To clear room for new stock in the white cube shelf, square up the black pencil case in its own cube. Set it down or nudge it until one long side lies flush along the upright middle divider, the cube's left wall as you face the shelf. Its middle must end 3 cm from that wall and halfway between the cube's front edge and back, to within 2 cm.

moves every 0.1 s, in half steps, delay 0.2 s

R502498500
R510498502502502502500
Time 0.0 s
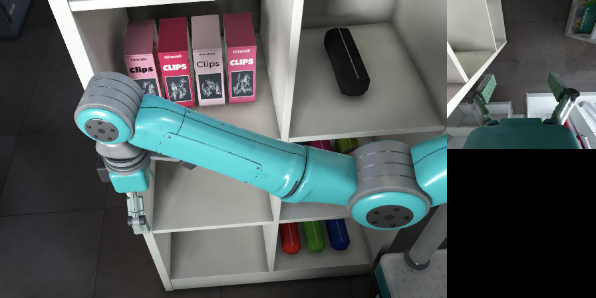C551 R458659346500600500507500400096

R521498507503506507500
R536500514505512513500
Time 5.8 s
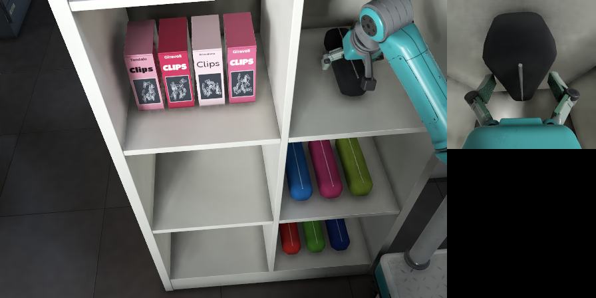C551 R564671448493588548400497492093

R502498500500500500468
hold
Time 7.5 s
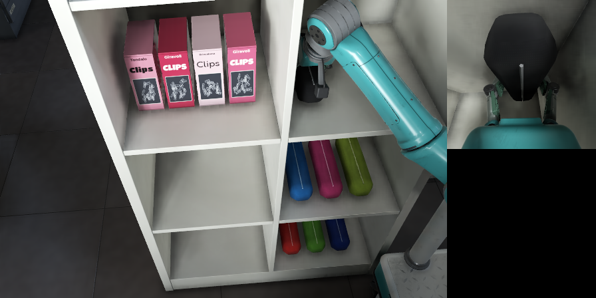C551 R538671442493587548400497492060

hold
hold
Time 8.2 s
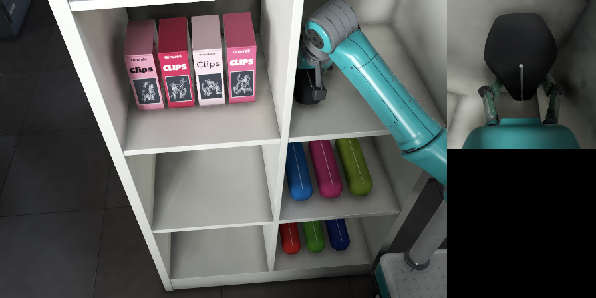C551 R538671442494587548400497492074

hold
R502478498502500502500
R503458497503500503500
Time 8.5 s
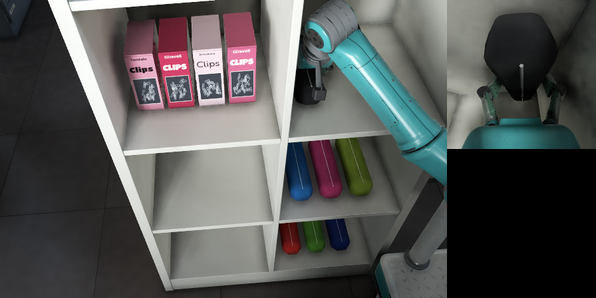C551 R538671442493587548400497492074

R509446496505500505500
R519442498505500507500
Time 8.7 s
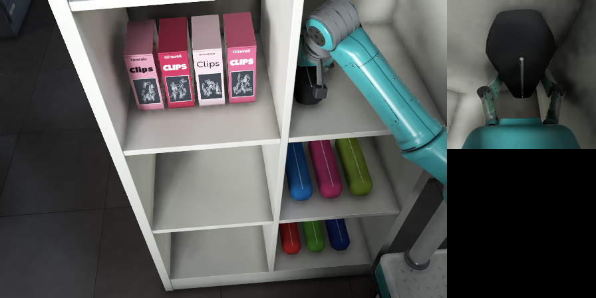C551 R538665441492586550400495492074

R538458502503502507500
R558478507502502509500
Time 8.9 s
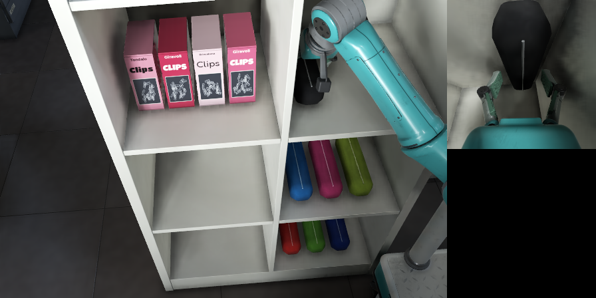C551 R541659441489585551401492492074

R576494511502500509500
R580506509500500508500
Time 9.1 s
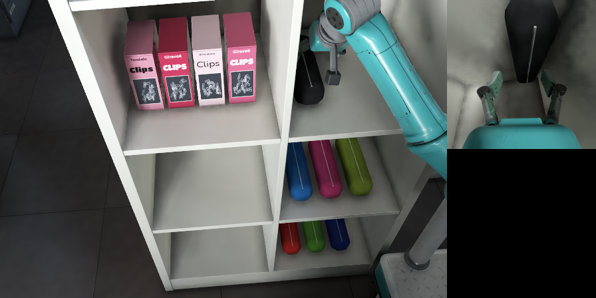C551 R546658442488585552401490493074

R563522510499500506500
R539536509495500503500
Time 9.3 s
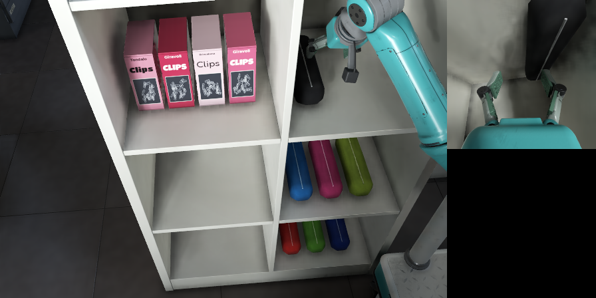C551 R555659443485584552401487492074

R519546506494500499500
R503546503495500497500
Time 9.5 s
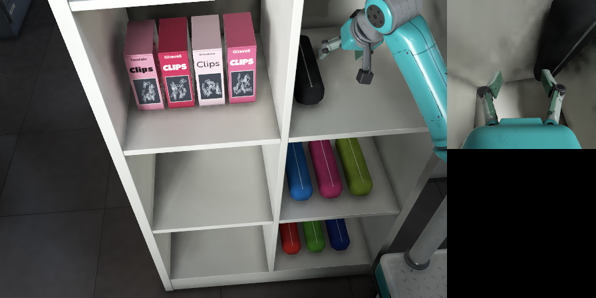C551 R559663444483585550401485492074

R486530499
R472512498498502500500
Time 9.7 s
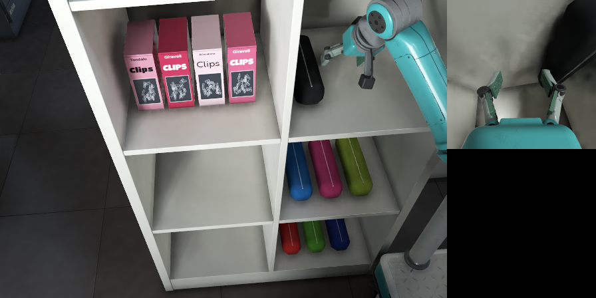C551 R559670445485586548401486493074

R464502498
R462498496
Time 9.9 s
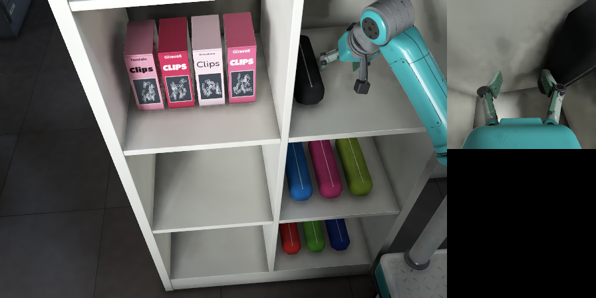C551 R557670445485587548401486493074

R470498497
R480498498
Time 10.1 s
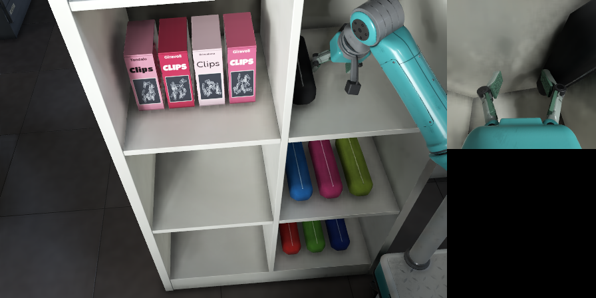C551 R551671444485587548401487494074

R490498498
hold
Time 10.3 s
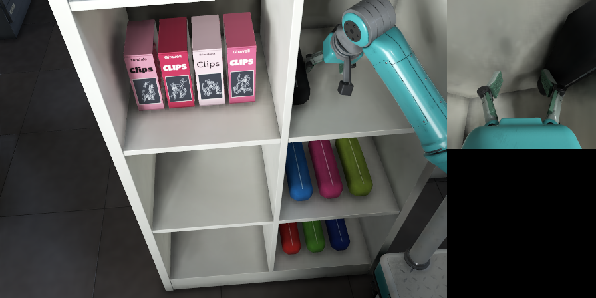C551 R550670444485587548401486494073

hold
hold
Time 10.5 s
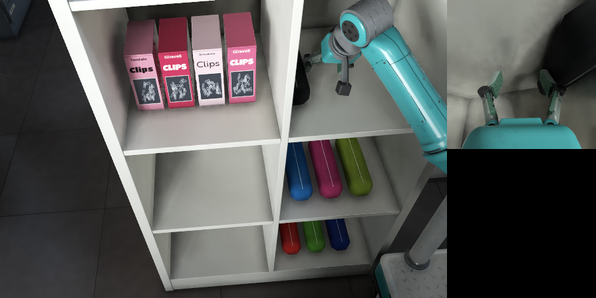C551 R550671444485587548401486494073

R511496496500498500500
R521494490
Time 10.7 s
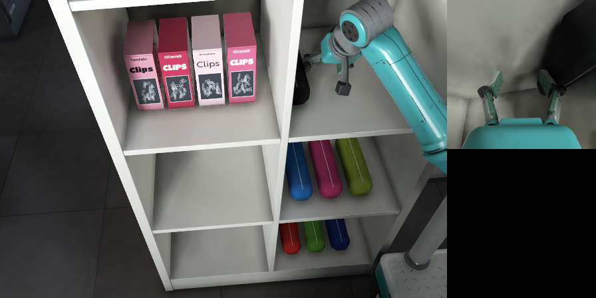C551 R550670444485587548401486494073

R523492472498496500500
R517488451498494502500
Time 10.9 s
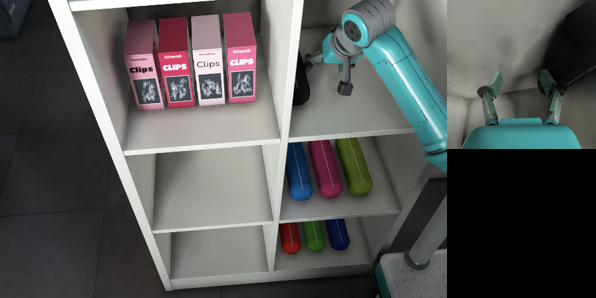C551 R551670443485587548401486493074

R511490424497494503500
R508492408499494506500
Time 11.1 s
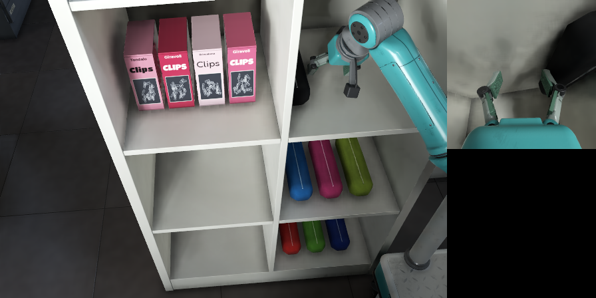C551 R553669436482587546402485490074

R506494399500496508500
R505496395500498508522
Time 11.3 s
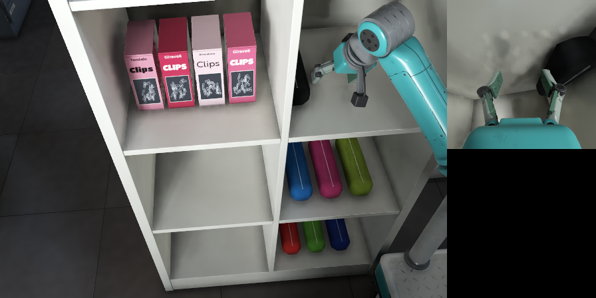C551 R554668425479586546402483488074

R503498392498498508500
R503498394498498508500
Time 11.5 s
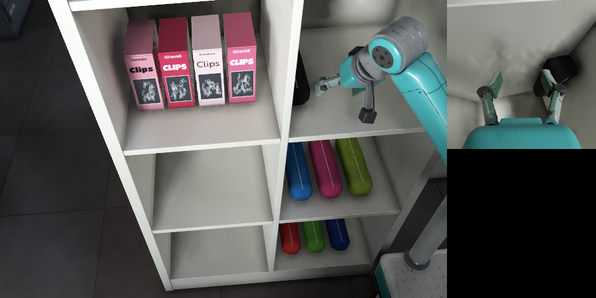C551 R554668413476586546403480488074

R503496402500498508500
R503496415500498508500
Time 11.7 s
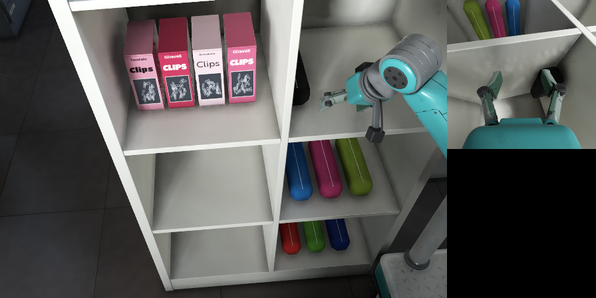C551 R554668402473585546404477487083

R502498435499498506500
R501498457499498504500
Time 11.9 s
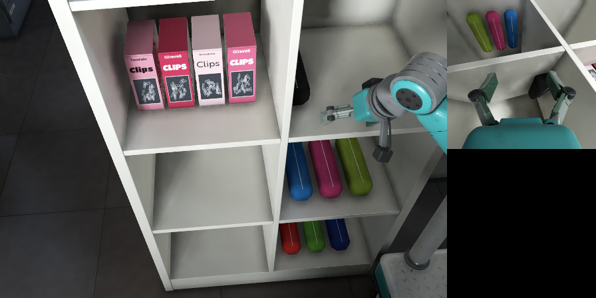C551 R554667394471584546404475486096

R500498480
hold
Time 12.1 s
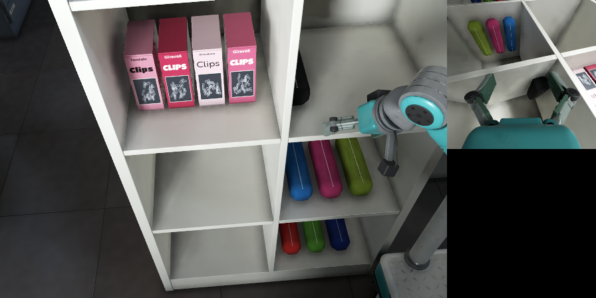C551 R554667389470584546405473486096

hold
hold
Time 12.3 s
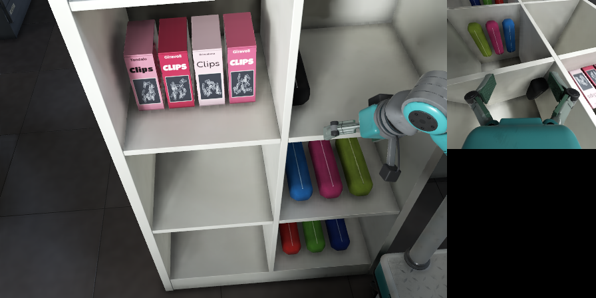C551 R554667389470584546405473486096

hold
hold
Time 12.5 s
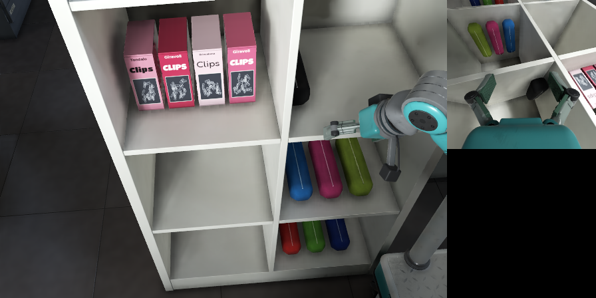C551 R554667389470584545405473486096

hold
hold
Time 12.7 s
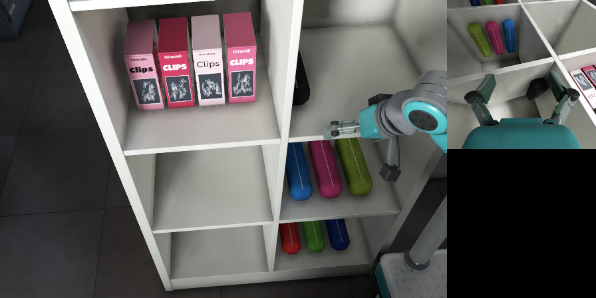C551 R554667389470584545405473486096

hold
hold
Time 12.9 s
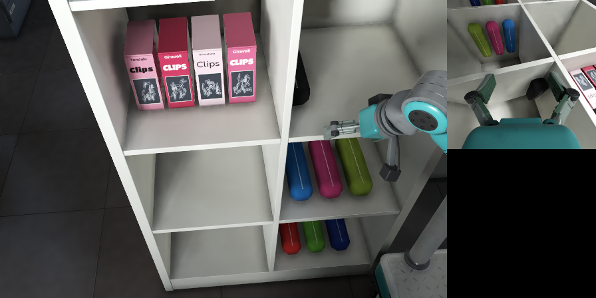C551 R554667389470584545405473486096

hold
hold
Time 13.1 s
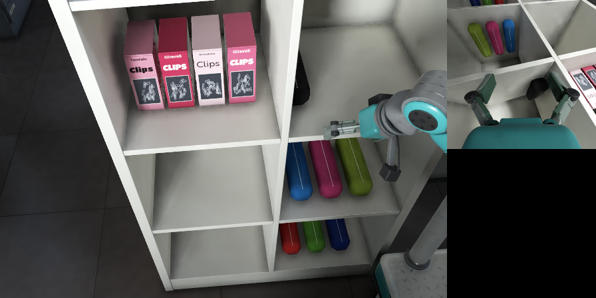C551 R554667389470584545405473486096

done
